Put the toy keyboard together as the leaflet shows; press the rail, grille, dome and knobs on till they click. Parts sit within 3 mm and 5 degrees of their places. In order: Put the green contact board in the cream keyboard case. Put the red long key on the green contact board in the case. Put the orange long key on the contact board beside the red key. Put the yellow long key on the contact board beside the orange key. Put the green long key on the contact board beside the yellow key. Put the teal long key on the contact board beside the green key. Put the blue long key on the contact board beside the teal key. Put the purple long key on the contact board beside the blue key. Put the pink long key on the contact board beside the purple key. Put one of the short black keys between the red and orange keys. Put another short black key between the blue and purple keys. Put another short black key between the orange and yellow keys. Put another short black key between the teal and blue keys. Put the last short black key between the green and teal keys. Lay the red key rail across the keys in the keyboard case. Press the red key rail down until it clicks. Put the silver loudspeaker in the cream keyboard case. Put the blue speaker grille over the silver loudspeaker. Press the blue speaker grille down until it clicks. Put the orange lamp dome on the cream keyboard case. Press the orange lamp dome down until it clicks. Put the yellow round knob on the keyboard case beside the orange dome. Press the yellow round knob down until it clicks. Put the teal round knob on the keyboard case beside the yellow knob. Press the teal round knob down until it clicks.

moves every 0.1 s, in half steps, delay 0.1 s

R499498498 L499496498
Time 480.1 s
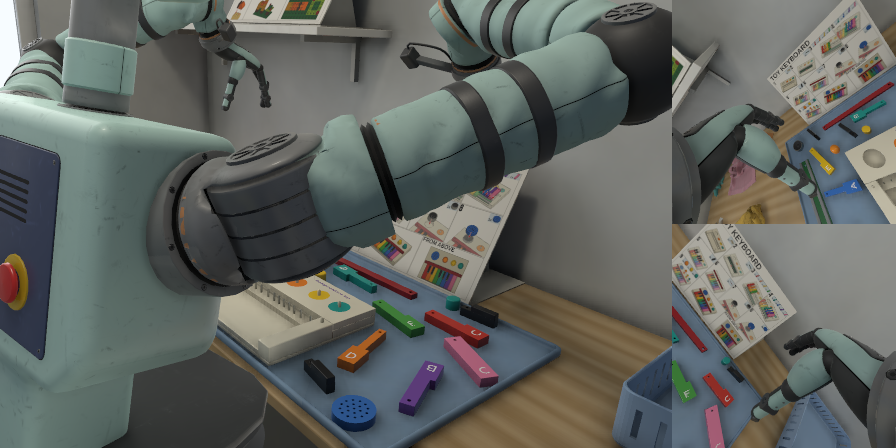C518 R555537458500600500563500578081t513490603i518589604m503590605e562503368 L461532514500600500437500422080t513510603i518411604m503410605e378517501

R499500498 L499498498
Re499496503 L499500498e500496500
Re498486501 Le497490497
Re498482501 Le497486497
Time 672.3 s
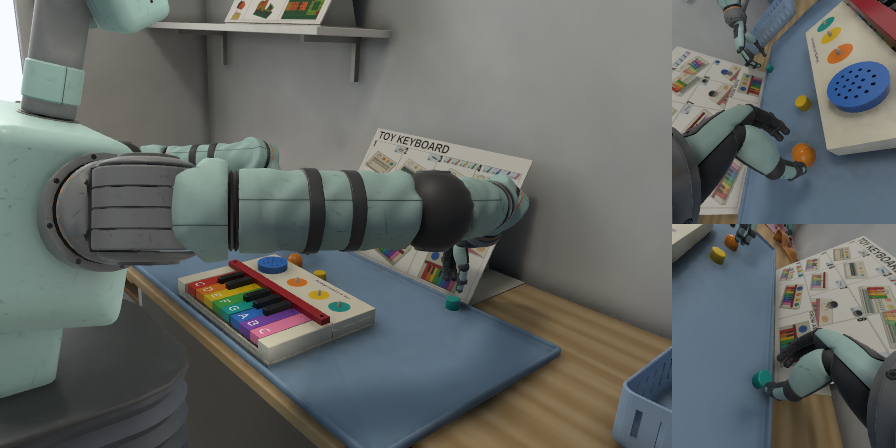C518 R560604485499600500482500598034t513516604i518562605m503563605e530545401 L484606528500600500406500534043t513489604i518433605m503433605e390568542

R497506499
hold
hold
hold
hold
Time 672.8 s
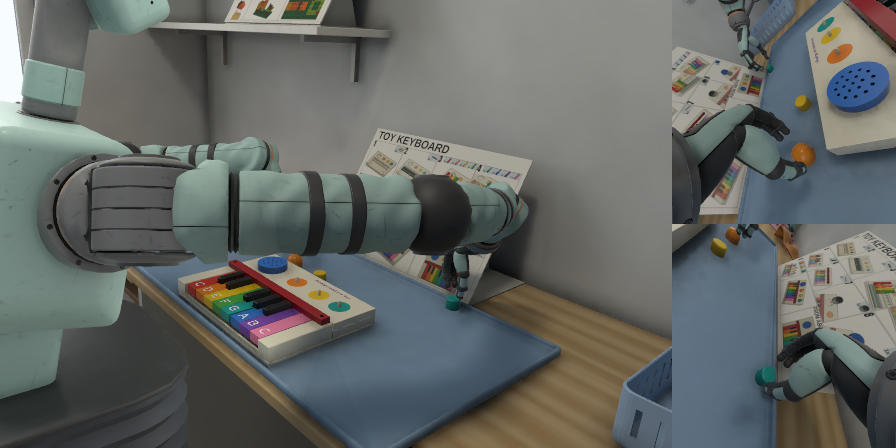C518 R560606485500600500482500598034t513516604i518562605m503563605e530546402 L484606528500600500406500534043t513489604i518433605m503433605e390568542

R496496499
hold
hold
hold
L497512499
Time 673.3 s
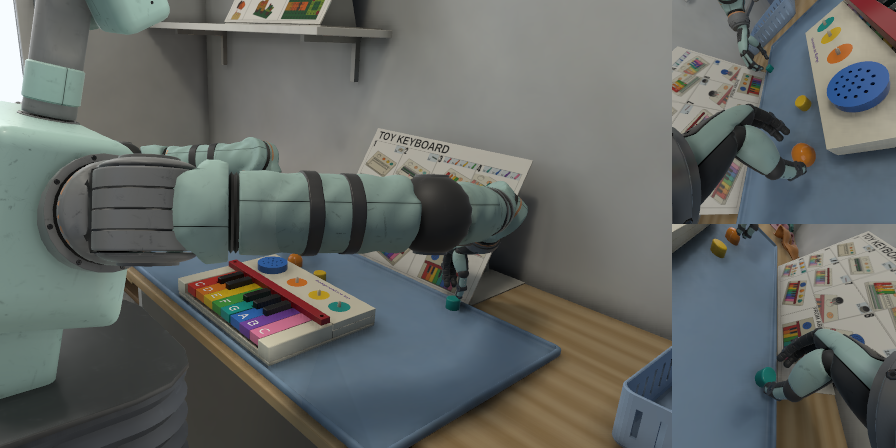C518 R560606486500600500482500598034t513516604i518562605m503563605e530546402 L484606528500600500406500534043t513489604i518433605m503433605e390568542

L497526499
L497528497
L497522499
L497512499
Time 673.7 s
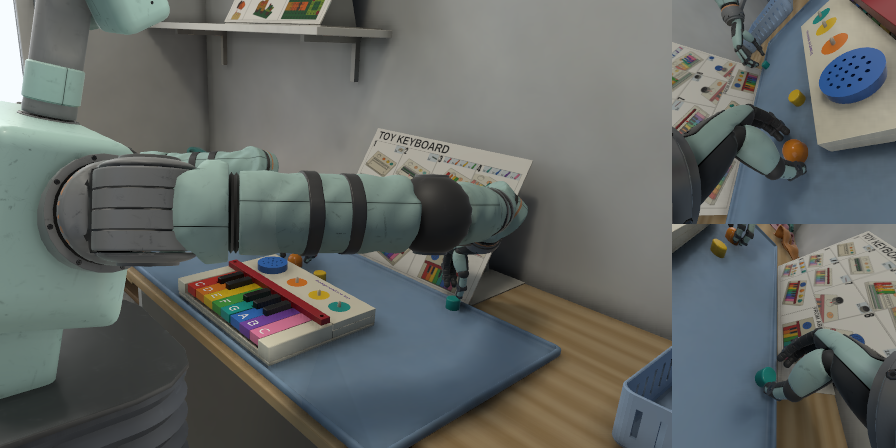C518 R560606486500600500482500598034t513516604i518562605m503563605e530546402 L484611528500600500406500534043t513489604i518433605m503433605e390571541

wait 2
Lt500497500i500503500m500503500
L499498498t500495500i500505500m500505500
Li500505500m500505500
Lt500495500i500505500m500505500
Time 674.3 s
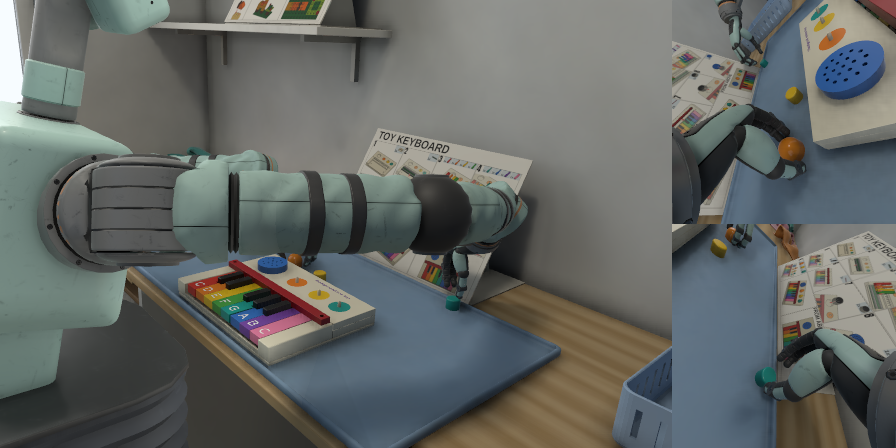C518 R560606486500600500482500598034t513516604i518562605m503563605e530546402 L484613528500600500406500534039t513487604i518435606m504435605e390572541

Lt500496500i500506500m500505500
Lt500496500i500506500m500505500
Lt500496500i500506500m500505500
Lt500501500m500505500
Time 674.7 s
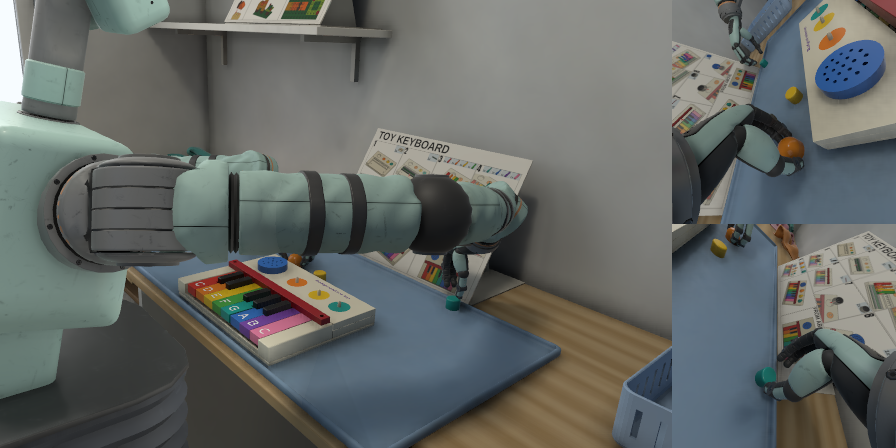C518 R560606486500600500482500598034t513516604i518562605m503563605e530546402 L484613528500600500406500534029t513482605i518441606m504441605e390572541

Lt500497499i500503499m500501499
Lt501490498i500506498m500502499
Lt501483496i499508497m500503498
Lt501482495i499510497
